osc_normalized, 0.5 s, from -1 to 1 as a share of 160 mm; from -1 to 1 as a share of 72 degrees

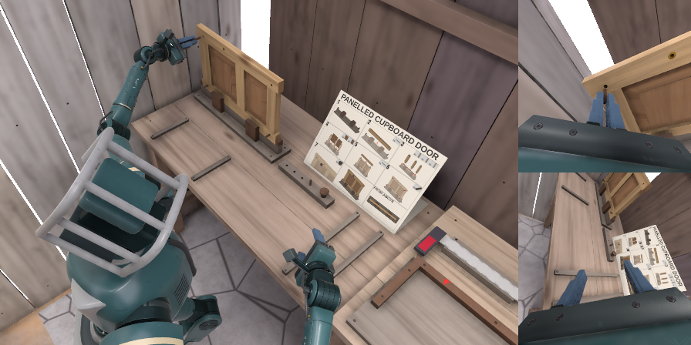R 462 10 224, 16 87 -46, 53 32 79, 67. L 267 885 314, 82 56 -14, 36 -69 -62, 7. Base. Camera 206 -525 1170, 15 64 -75, 98 -21 1

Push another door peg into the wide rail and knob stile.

[0.000, 0.000, 0.000, 0.000, 0.000, 0.000, -0.22, 0.060, 0.026, 0.005, 0.002, 0.007, -0.001, 1.00, 0.000, 0.000, 0.000]
